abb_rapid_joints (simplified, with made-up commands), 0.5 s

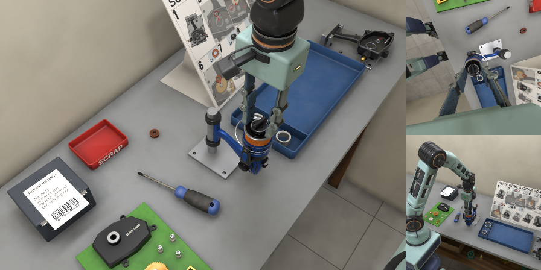R joints 44 20 29 124 -15 39 -98, 398 -123 198, 0 0 -100, 100 5 0, 40. Torso joints 444. Base. Camera 138 285 746, 44 -44 -78, -72 -69 -2
MoveAbsJ [43.8,19.9,28.6,123.9,-15.0,39.1,-97.6], v10, fine, tool0;
g_MoveTo 39.9;
Set_torso [444.0];
Set_base [0.0,0.0,0.0];

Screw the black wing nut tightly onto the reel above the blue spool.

MoveAbsJ [51.6,21.9,37.8,123.8,-20.5,40.2,-135.4], v80, fine, tool0;
Set_base [-0.1,-0.1,0.0];
